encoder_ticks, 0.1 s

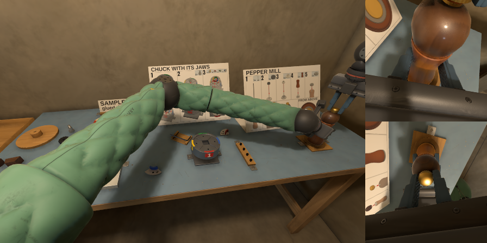R joints 84 62 -69 98 -91 105 -102, 777 -460 1034, 0 0 -100, -68 -73 -1, 24. L joints 89 -2 -100 86 -146 36 -113, 778 -460 929, 51 -73 -46, -82 -57 0, 43. Torso joints 579. Base. Head 12 36. Camera 147 12 1354, 79 17 -59, 21 -98 -1
3006,2755,1261,3166,1014,3247,891,24,3064,2023,914,3023,386,2454,761,43,579,0,0,2048,2183,2454

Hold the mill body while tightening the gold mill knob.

3000,2755,1269,3167,1010,3250,1221,0,3063,2021,910,3020,388,2455,759,33,579,0,0,2048,2183,2454
